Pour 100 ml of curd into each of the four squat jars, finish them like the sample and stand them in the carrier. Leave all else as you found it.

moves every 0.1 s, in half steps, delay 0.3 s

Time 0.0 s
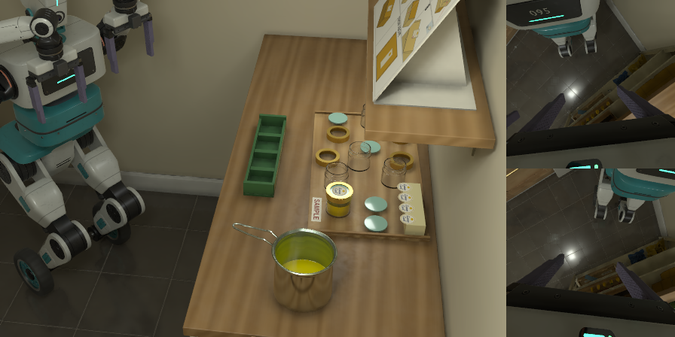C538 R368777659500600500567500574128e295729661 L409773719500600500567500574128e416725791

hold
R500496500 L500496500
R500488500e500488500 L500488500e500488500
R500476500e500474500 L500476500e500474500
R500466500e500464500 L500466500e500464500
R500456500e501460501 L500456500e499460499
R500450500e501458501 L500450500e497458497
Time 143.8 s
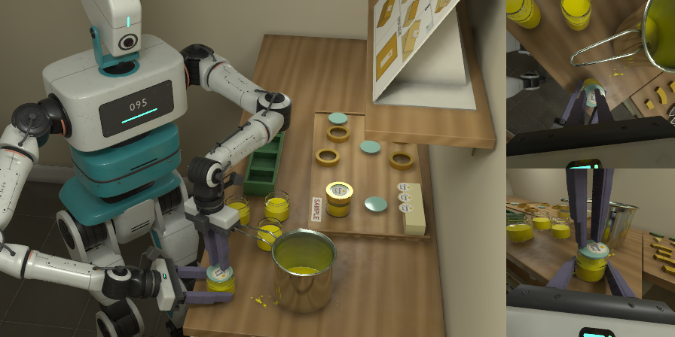C538 R483826540590534528529500404066e352779528 L481811543508599493578489439021e514748612

L497508503513500518500
L497512503510500513500
L499510501506500506500
L499512501503500503500
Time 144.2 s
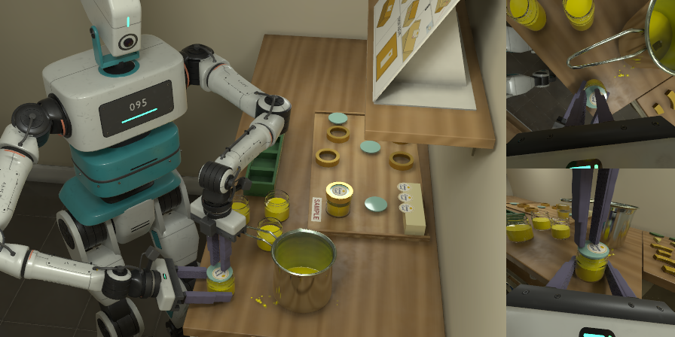C538 R483826540590534528529500404066e352779528 L480813543496600503579505439021e512751610

hold
hold
hold
hold
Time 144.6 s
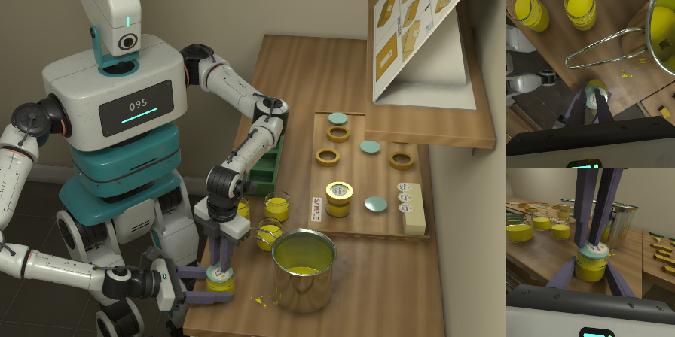C538 R483826540590534528529500404066e352780528 L480813543493600505579508439021e511751610

L497494503
L500474506501500501540e503480500
L510444515500496500540
L519424529500494500540
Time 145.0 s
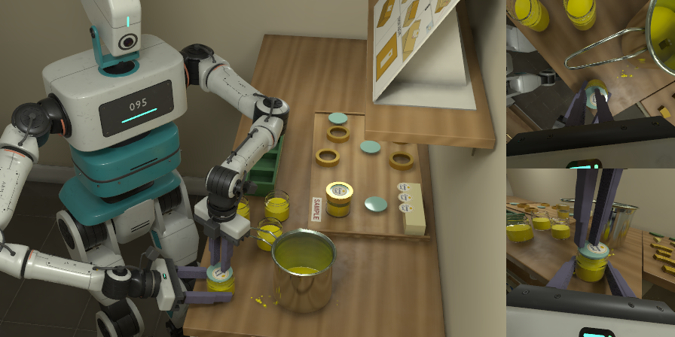C538 R483826540590534528529500404066e352780528 L480812543493600505579508439021e511751610

L525416541500492500540
L529418548501490499540e536458540
L535432559501488499540e541446550
L541452570501486499524e549462567
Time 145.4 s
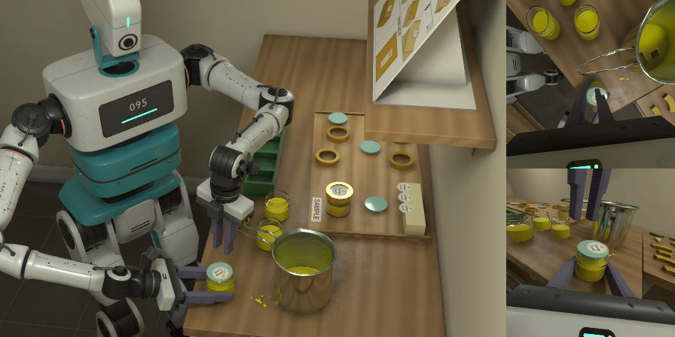C538 R483826540590534528529500404066e352780528 L484797549493600504581508442044e516743614

L547478578500484500500e554488577
L552498584501484499500e551500580
L552512587501484499500
L552522584501482499500
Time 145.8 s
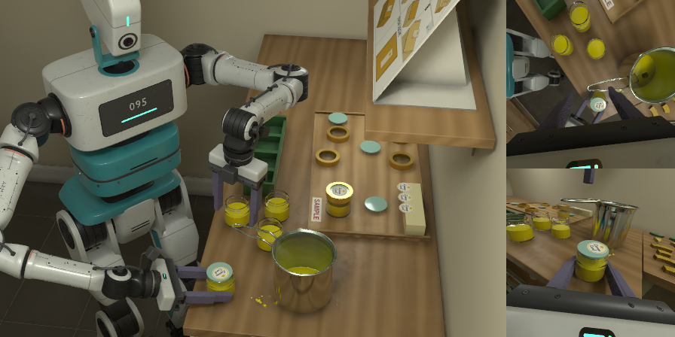C538 R483826540590534528529500404066e352779528 L492786564494600503587507451086e527736629

L552526584501482499500
L552526584501484499500
L550524584501484499500
L550524584501484499500
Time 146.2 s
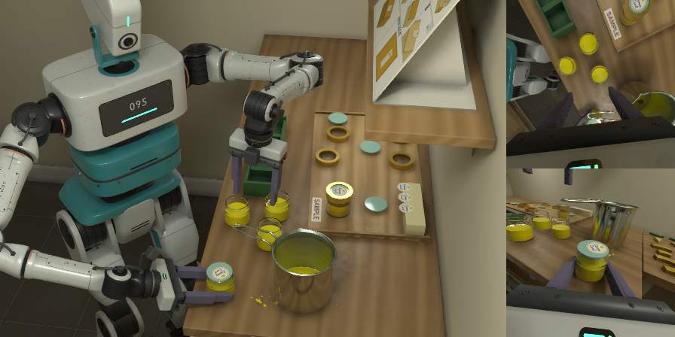C538 R483826540590534528529500404066e352779528 L506791585495600502593505464086e537739649

L552524584501484499500
L552524584501482499500e498506598
L551524583501482499500
L551524583501484499500
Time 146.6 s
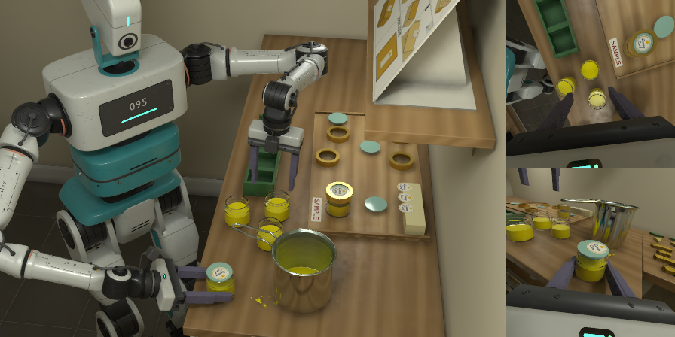C538 R483826540590534528529500404066e352779528 L517796604496600501597504477086e540743671

L551526585501484499500
L551524585501484499500
L551524583500482497500
L551524583500482497500
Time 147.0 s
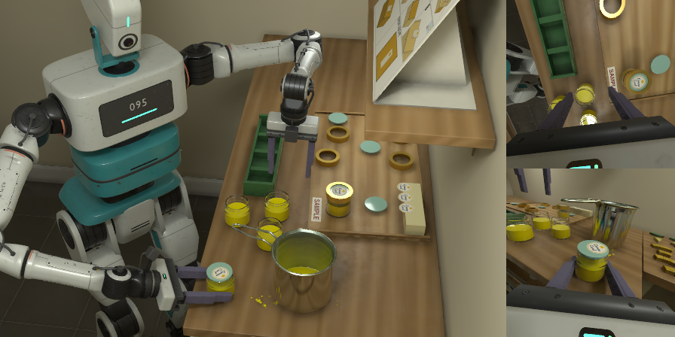C538 R483826540590534528529500404066e352779528 L527801620497600501599504488086e536745694

L552524584501484499500
L552524584501484499500
L551524583500484497500
L551522583500482497500
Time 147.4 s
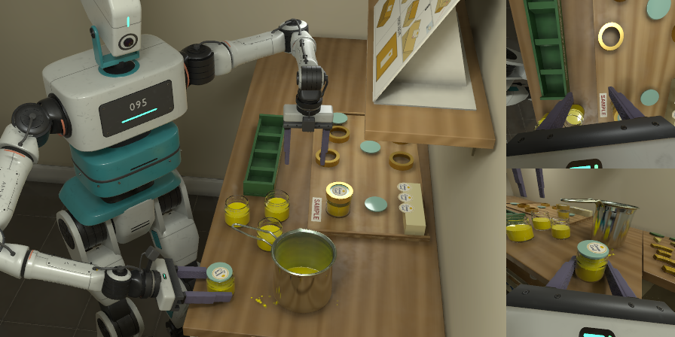C538 R483826540590534528529500404066e352779528 L538806639498600500600502501086e527747713

L551522583500482497500
L548522580500484497500
L536518560501488499500
L523512539501492499500
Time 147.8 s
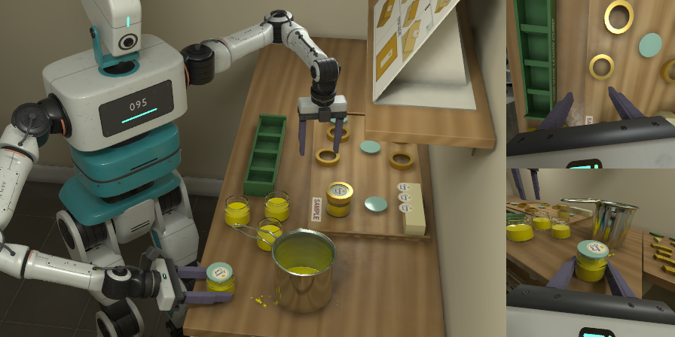C538 R483826540590534528529500404066e352779528 L551812660499600499599501516086e517745725

L512506520
hold
hold
hold
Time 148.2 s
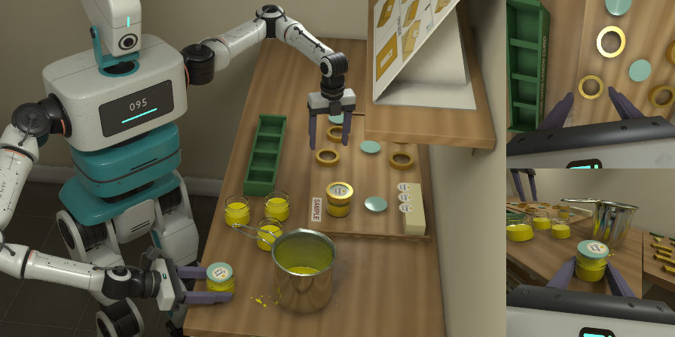C538 R483826540590534528529500404066e352779528 L555814667500600500598500521086e513744729

hold
hold
hold
hold
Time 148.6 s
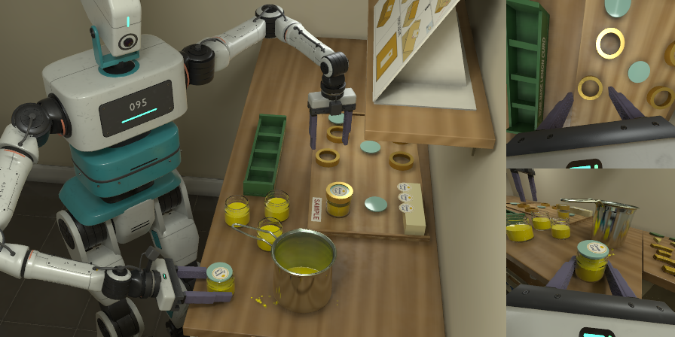C538 R483826540590534528529500404066e352779528 L555814667500600500598500521086e513744729

L500516500
L500534500
L501546501
L500548500
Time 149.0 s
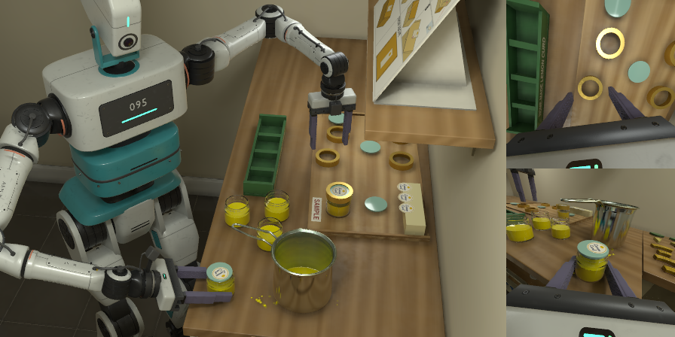C538 R483826540590534528529500404066e352779528 L555816667500600500598500521086e513744729

L499542501
L499530501
L500514500
L500504500
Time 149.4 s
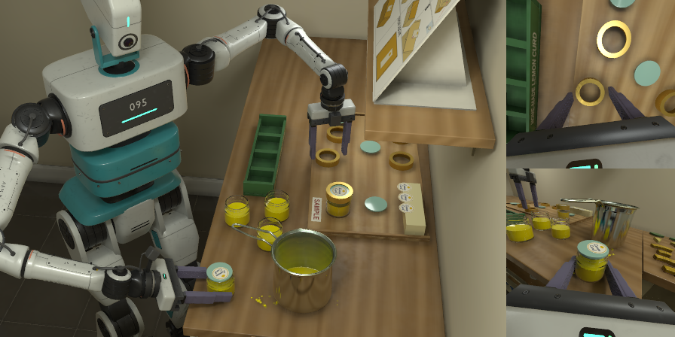C538 R483826540590534528529500404066e352779528 L555826667500600500598500521086e514744728

hold
L500500500500500500476
hold
hold
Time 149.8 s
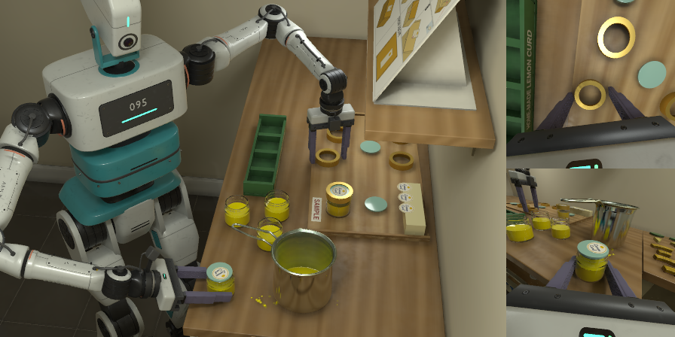C538 R483826540590534528529500404066e352779528 L555828667500600500598500521086e514744728

hold
hold
hold
hold
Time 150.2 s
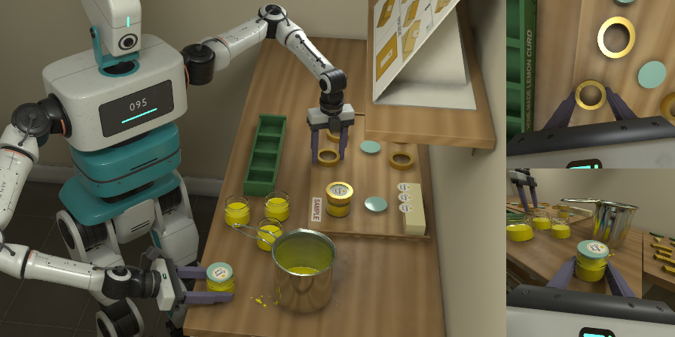C538 R483826540590534528529500404066e352779528 L555828667500600500598500521071e514744728

hold
L499484496
L491470486e501510501
L474466458500498500500
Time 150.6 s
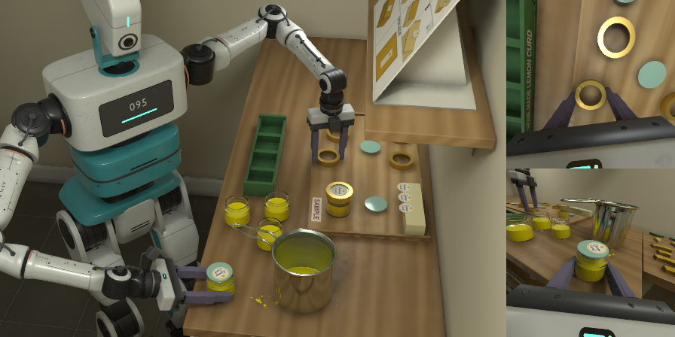C538 R483826540590534528529500404066e352779528 L555827667500600500598500521071e514744728

L458466429500496500500
L450468416
L450468413501498501500
L450466413499496501500
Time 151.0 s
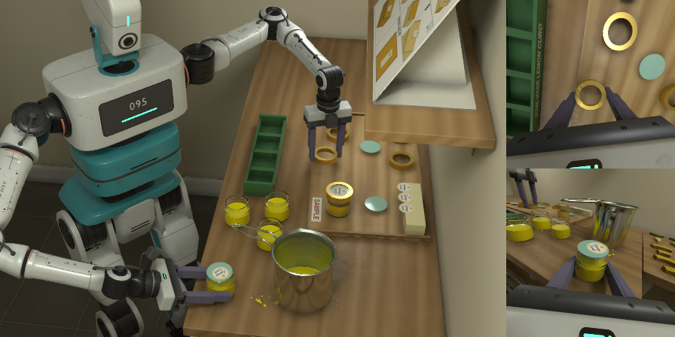C538 R483826540590534528529500404066e352779528 L549819656501600500597499523071e517746726

L449466412499496501500
L448466413
L449468415500496500500
L450468413
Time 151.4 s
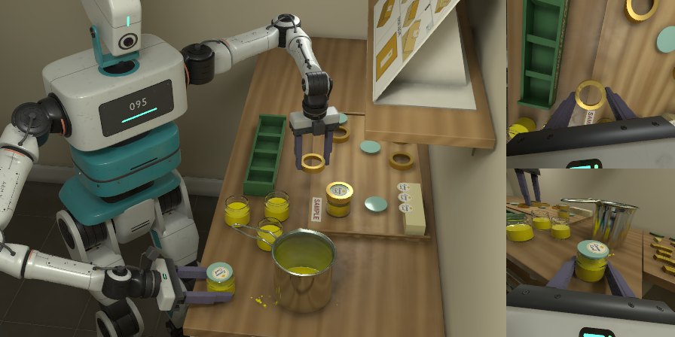C538 R483826540590534528529500404066e352779528 L537812637500600500597500525071e527747713

L449468412499496501500e538494406
Re500498500 L449470412e529488403
L450472413499496501500
L448472413
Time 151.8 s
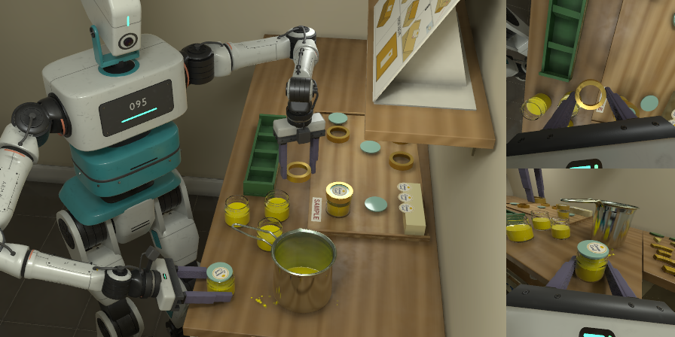C538 R483826540590534528529500404066e352779528 L527806620500600500596500527071e537747694

L449470412500498500500
L449470412500496500500
L449472412e490478398
L450472413497496500500
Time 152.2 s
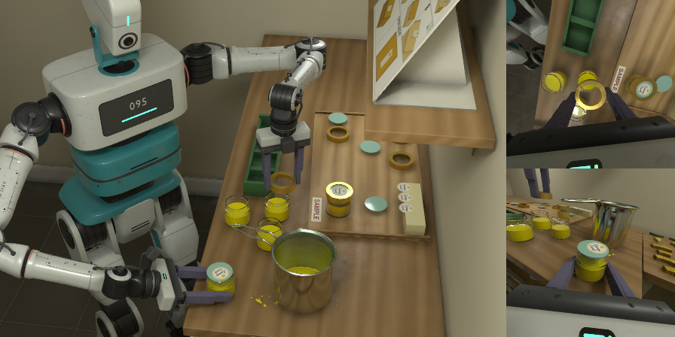C538 R484826540590534528529500404066e352779528 L516799600500600501596500529071e540744670

L450470413
L448472413497498500500
L447478410500496500500
L449486409
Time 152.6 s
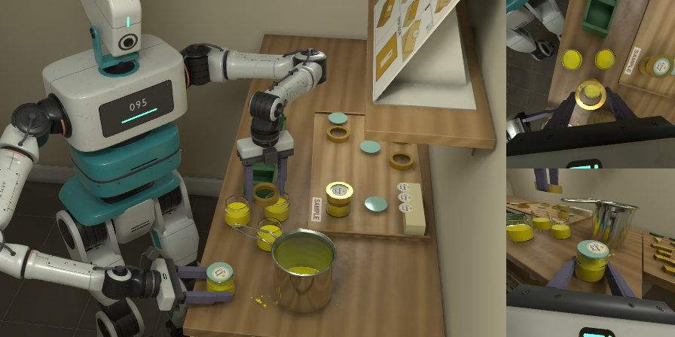C538 R484826540590534528529500404066e352779528 L505792581500600500595500532071e536740647

L447496410497496500500
L447500410e442488419
L450506410497498500500e438488426
L455528420497496500500
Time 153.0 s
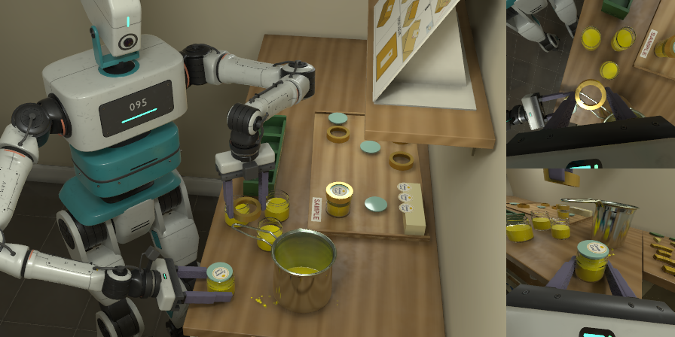C538 R484826540590534528529500404066e352779528 L493789561500600501594500535071e526737626

L463554434
L474572450
L482576466499500499500
L491564483
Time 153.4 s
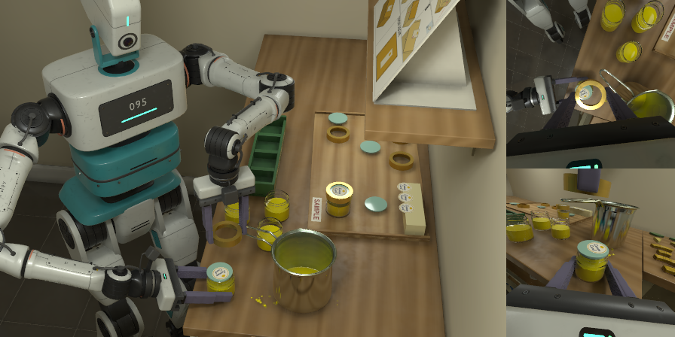C538 R484826540590534528529500404066e352779528 L482797542500600501593500537071e512738611

L499544496
L503524500
hold
hold
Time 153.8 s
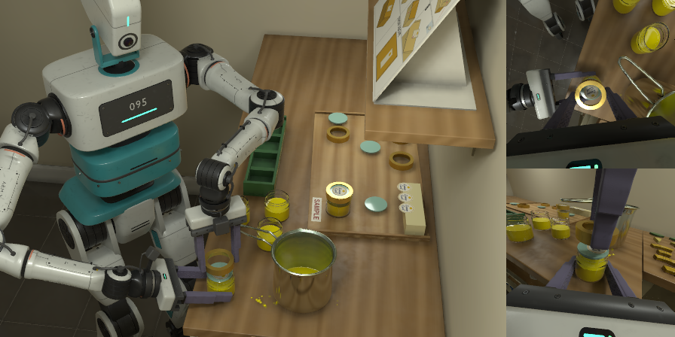C538 R484826540590534528529500404066e352779528 L480809539500600500593500537071e509745608

hold
hold
hold
hold
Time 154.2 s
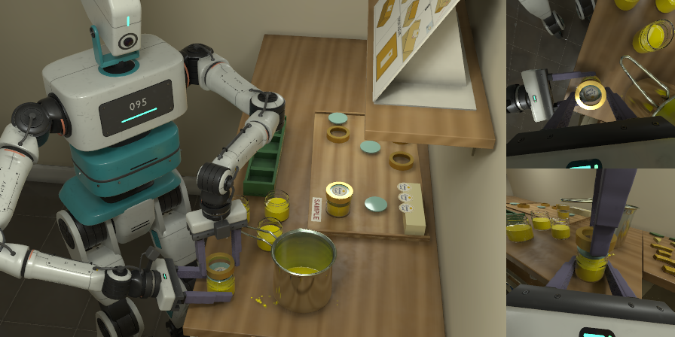C538 R483826540590534528529500404066e352779528 L480810539500600500593500537071e509746608

hold
hold
hold
L499508501
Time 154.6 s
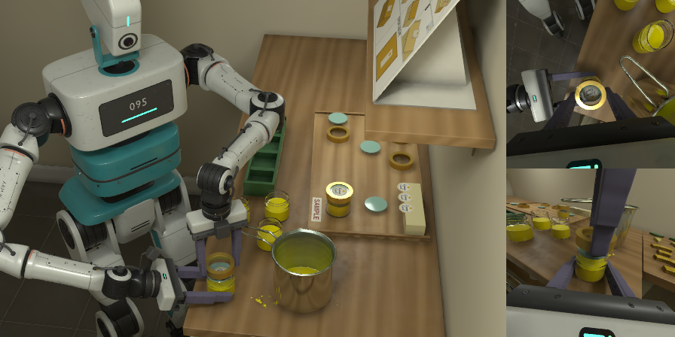C538 R483826540590534528529500404066e352779528 L480810539500600500593500537071e509746608

L497514503
L499516501
L500512500
L500510500
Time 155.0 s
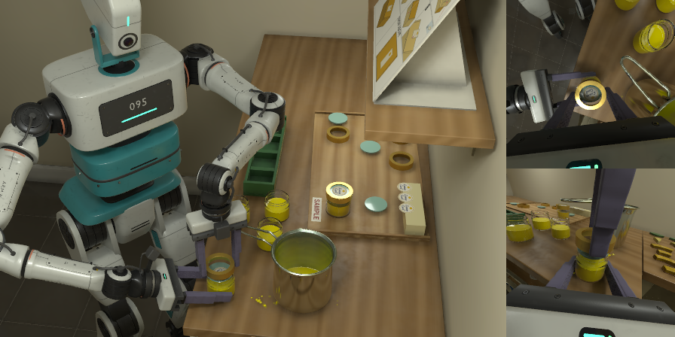C538 R483826540590534528529500404066e352779528 L480811539500600500593500537071e509746608

L501510499
L501510499
L500512500
hold
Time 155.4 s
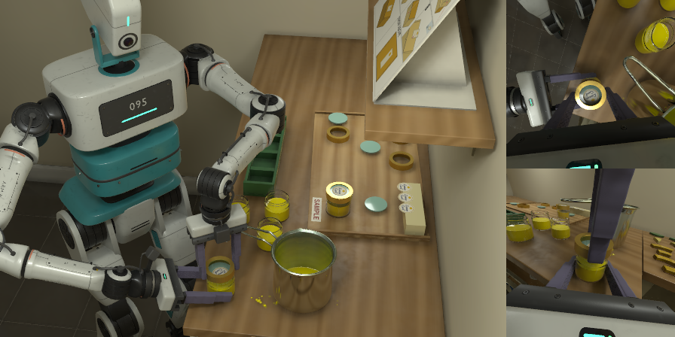C538 R483826540590534528529500404066e352779528 L480814539500600500593500537071e509748608

hold
hold
L499502501500540500500e501492499
L499502501500582500500
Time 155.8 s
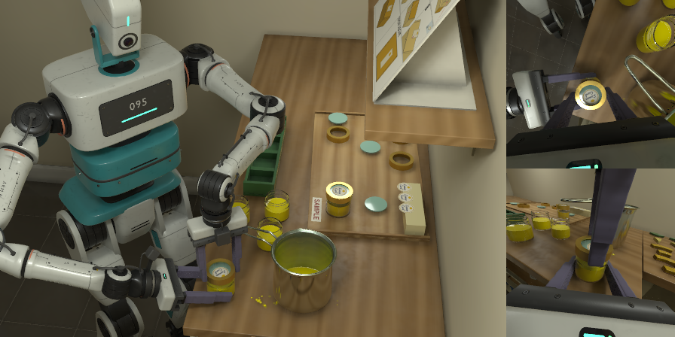C538 R483826540590534528529500404066e352779528 L480815539500600500593500537071e509749608

L499504501500598500500
L500504500500600500500
L500504500500598500500
L500504500500598500500e501498501
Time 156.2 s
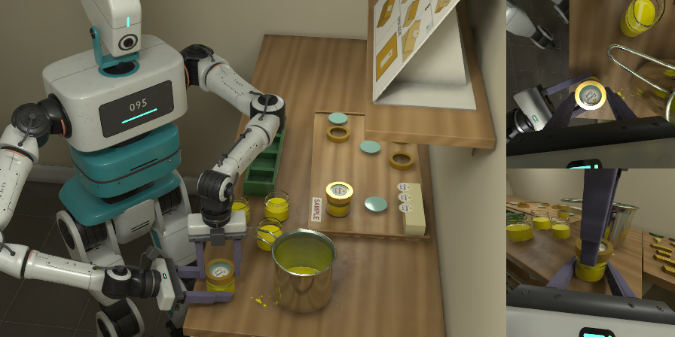C538 R483826540590534527529500404066e352779528 L480815539500600500598500480071e509748608

L500504500500600500500
L500504500500600500500
L500502500500598500500
L500502500500598500500e501498501
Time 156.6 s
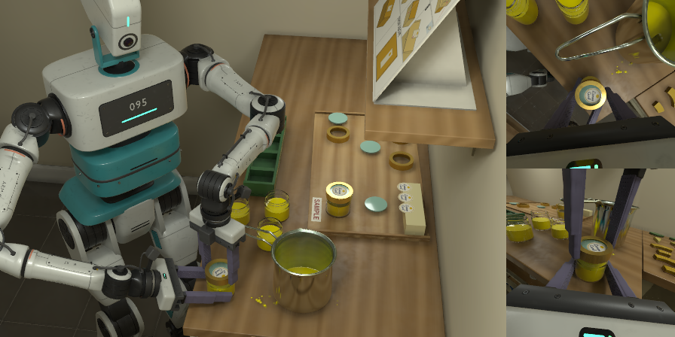C538 R483826540590534527529500404066e352779528 L480815539500600500565500424071e509748608

L500502500500598500500
L500502500500598500500
L500502500500598500500
L501502499500598500500e501498501
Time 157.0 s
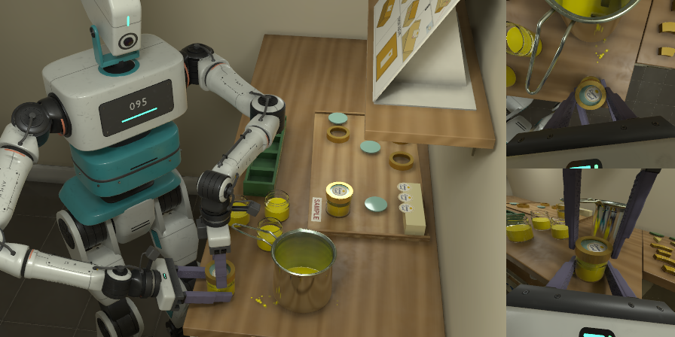C538 R483826540590534527529500404066e352779528 L480815539500600500496500400071e509748608

L501502499500598500500
L501502499500598500500
L500502497500598500500e499498499
L500502497500598500500
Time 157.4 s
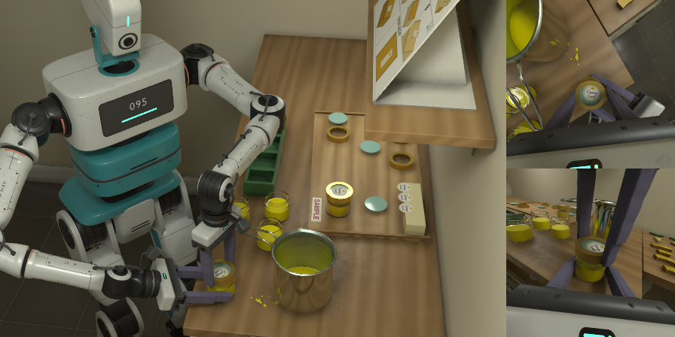C538 R483826540590534527529500404066e352779528 L480815539500600500429500430071e509748608

L500502497500598500500
L499504499500592500513
L499502499500556500500
L499502499500520500500
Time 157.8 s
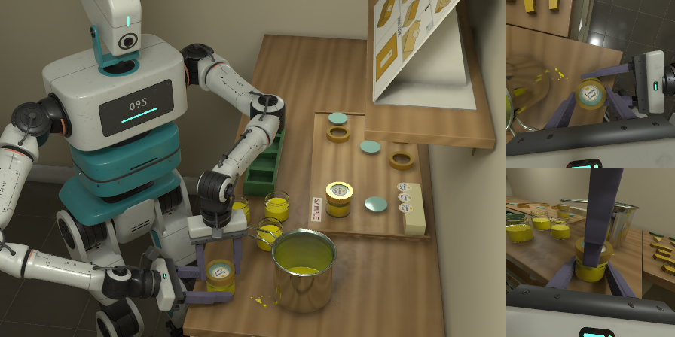C538 R483826540590534527529500404066e352779528 L480815539500600500400500506071e509748608

hold
L500500500500492500500e501490501
L500500500500456500500
L501500499500418500500
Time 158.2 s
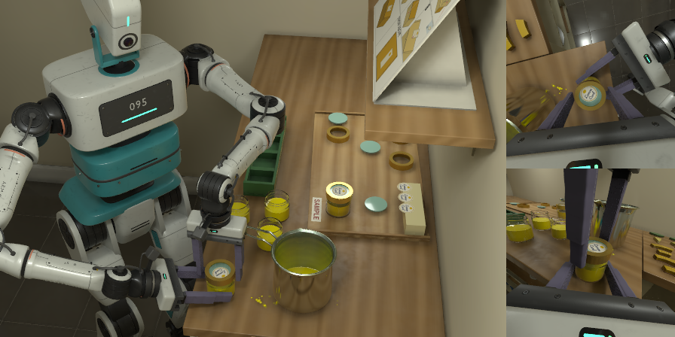C538 R483826540590534528529500404066e352779528 L480816539500600500402500522084e509749608

L500500500500402500500
L500500500500400500500
L500500500500400500500e501494501
L500500500500398500500
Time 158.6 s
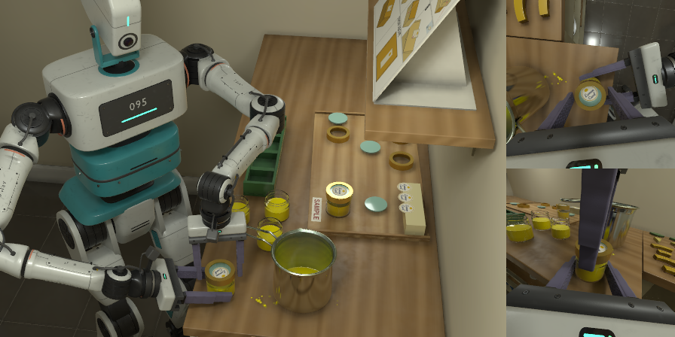C538 R483826540590534528529500404066e352779528 L480816539500600500407500462084e509748608

L500498500500398500500
L500500500500400500500
L500500500500400500500
L500500500500400500500e501496501
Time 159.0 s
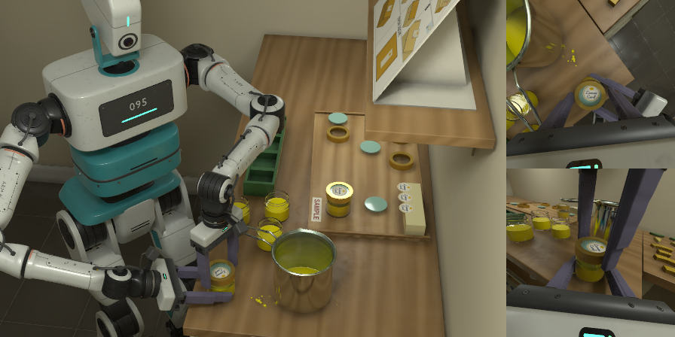C538 R483826540590534528529500404066e352779528 L480816539500600500460500408084e509748608

L500500500500398500500
L500500500500398500500
L500500500500400500500
L500500500500400500500e500500500
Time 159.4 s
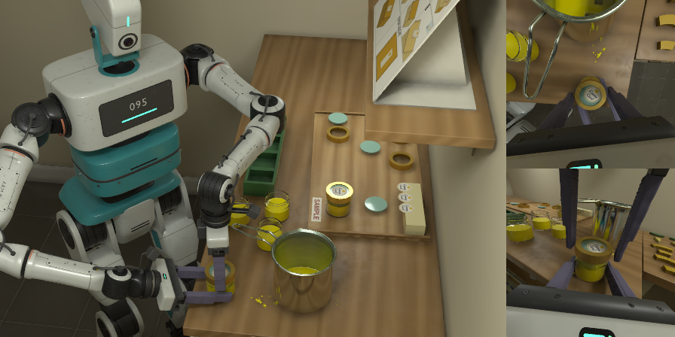C538 R483826540590534528529500404066e352779528 L480816539500600500527500404084e509748608

L500500500500400500500
L500500500500400500500
L500502500500398500500e500498500
L500500500500398500500
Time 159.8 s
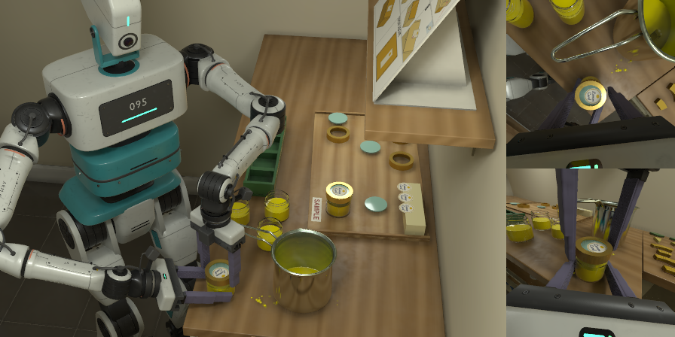C538 R483826540590534528529500404066e352779528 L480816539500600500586500449084e509749608

L500498500501400501500
L500500500501400501500e499496499
L500502500500400500500
L500500500499400499500
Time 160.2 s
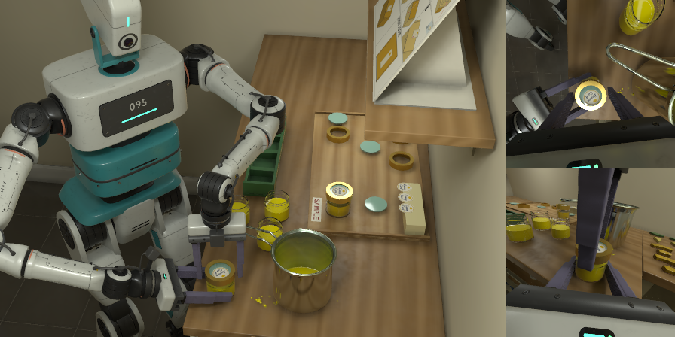C538 R483826540590534528529500404066e352779528 L480816539500600500597500524084e509749608

L501500501500398500500
L500500500500398500500
L500500500500400500500e500496500
L499500501500400500500
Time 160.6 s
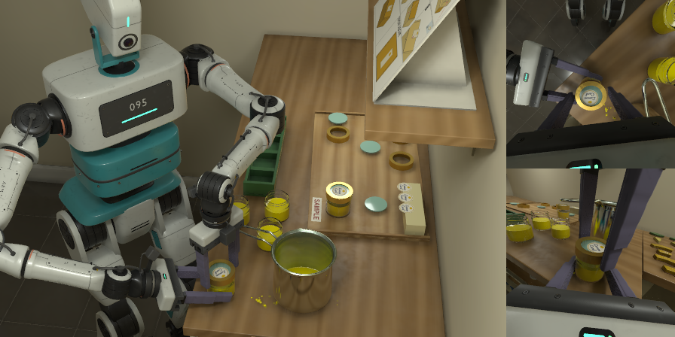C538 R483826540590534528529500404066e352779528 L480816539500600500552500585084e509749608

L500500500499400501500
L500500500499400501500
L500500500500398500500e500500500
L500500500500406500500
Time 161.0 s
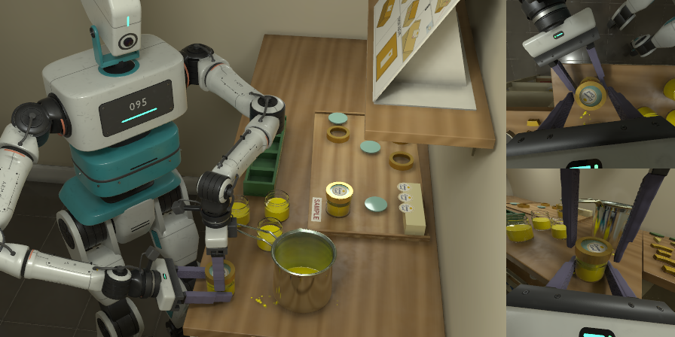C538 R483826540590534528529500404066e352779528 L480816539500600500478500598084e509749608

L500500500500442500500
hold
L500500500500498500500
L500500500500500500477
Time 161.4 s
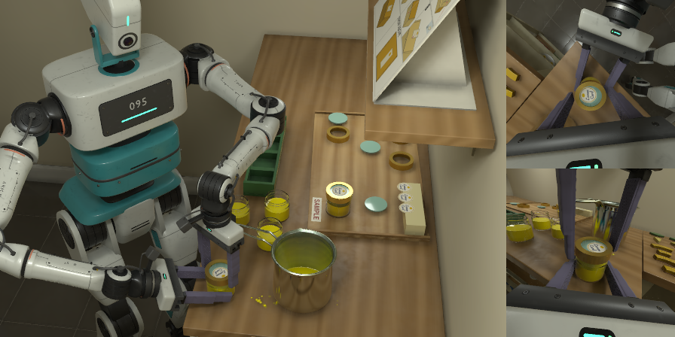C538 R483826540590534528529500404066e352779528 L480816539500600500425500566084e509749608

hold
hold
hold
hold
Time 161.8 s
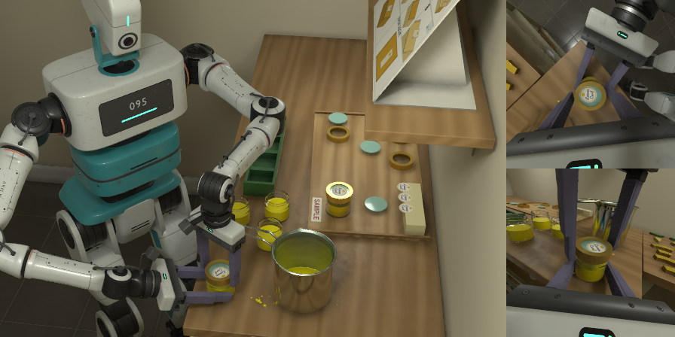C538 R483826540590534528529500404066e352779528 L480816539500600500424500565076e509749608

hold
L500500500500508500500
L500500500500544500500
L500500500500584500500e500496500
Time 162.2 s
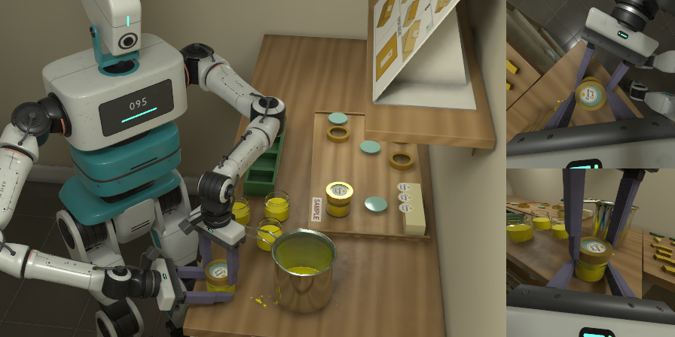C538 R483826540590534528529500404066e352779528 L480816539500600500424500565070e509749608

L500500500500602500500
L500500500500604500500
L500500500500604500500e499496496
L500500500500606500500
